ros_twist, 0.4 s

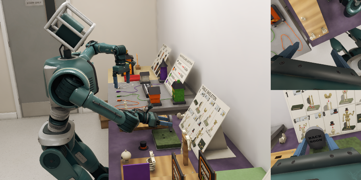R 548 68 81, 96 0 -26, 0 -100 0, 59. L 300 279 272, 0 0 -100, -65 -76 0, 110. Base. Camera 250 -1497 775, 7 95 -30, 99 -9 -5

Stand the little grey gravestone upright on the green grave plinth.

right_twist: {linear: {x: 0.000, y: 0.000, z: -0.011}, angular: {x: 0.00, y: 0.00, z: 0.00}}
right_gripper: {position: 0.049}
left_twist: {linear: {x: 0.000, y: 0.000, z: 0.000}, angular: {x: 0.00, y: 0.00, z: 0.00}}
left_gripper: {position: 0.110}
cmd_vel: {linear: {x: 0.000, y: 0.000}, angular: {z: 0.000}}
